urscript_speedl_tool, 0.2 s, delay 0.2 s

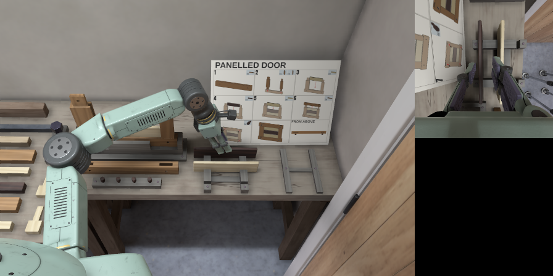R 72 971 695, 38 92 1, 0 2 -100, 34. Base. Camera 1078, 2 81 59, 100 -2 0

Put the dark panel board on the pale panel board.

speedl(in_tool([0.007, -0.004, 0.013, -0.02, 0.03, -0.02]), a=5)
rq_move(183)
set_base([0.000, 0.000, 0.00])
